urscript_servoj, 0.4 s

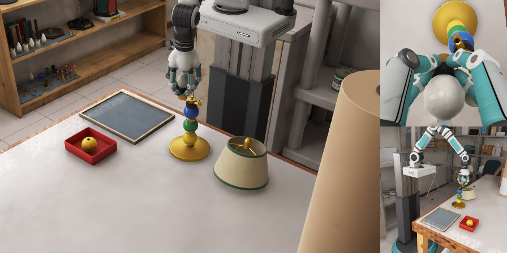R joints -16 27 110 0 43 -86, 545 139 262, 1 0 -100, -20 98 0, 23, tips 0 -19 146, 18 -6 146, 12 16 146, -11 17 147, -19 -6 146. Torso joints 897. Base. Camera 1581 910 1005, -67 -48 -57, -60 80 4
servoj([-0.2750, 0.4646, 1.9133, 0.0034, 0.7560, -1.4992])
rq_move(217)
set_thumb([0.000, -0.019, 0.146])
set_index([0.018, -0.006, 0.146])
set_middle([0.012, 0.016, 0.146])
set_ring([-0.011, 0.017, 0.147])
set_little([-0.019, -0.006, 0.146])
set_torso([0.897])
set_base([0.000, 0.000, 0.0000])

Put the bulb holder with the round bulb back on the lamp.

servoj([-0.3236, 0.3889, 1.9974, -0.0047, 0.7536, -1.5864])
rq_move(241)
set_thumb([0.000, 0.002, 0.133])
set_index([-0.010, 0.003, 0.126])
set_middle([-0.006, -0.008, 0.127])
set_ring([0.006, -0.009, 0.126])
set_little([0.008, 0.004, 0.127])
